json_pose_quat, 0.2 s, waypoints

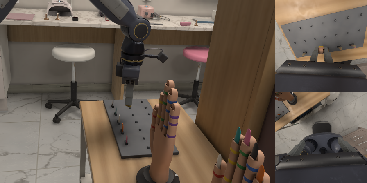R 287 -2 443, 0 0 -100, 0 -100 0, 110. L 412 509 80, 0 0 -100, 14 -99 0, 18. Camera 552 -333 493, -12 90 -41, 98 18 9
{"right": {"position": [0.287, -0.002, 0.443], "rotation": [0.001, 1.000, 0.000, -0.001], "gripper": 0.110}, "left": {"position": [0.412, 0.509, 0.080], "rotation": [0.000, -0.998, -0.069, 0.001], "gripper": 0.018}}

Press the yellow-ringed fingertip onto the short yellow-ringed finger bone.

{"right": {"position": [0.287, -0.001, 0.443], "rotation": [0.000, 1.000, 0.000, -0.001]}, "left": {"position": [0.429, 0.475, 0.116], "rotation": [0.000, -0.998, -0.060, 0.002], "gripper": 0.000}}
